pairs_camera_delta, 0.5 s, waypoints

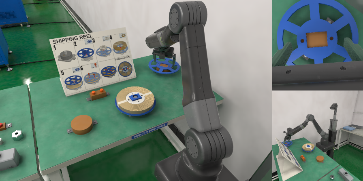R 177 -182 1206, 14 49 86, 92 25 -30, 110. Base. Camera 1464, 2 -79 -62

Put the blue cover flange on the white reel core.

position x=+3 y=+7 z=+24 rotation rx=+1.0 ry=+0.1 rz=-0.2 | base forward=+0 left=+0 turn_left=+0.0
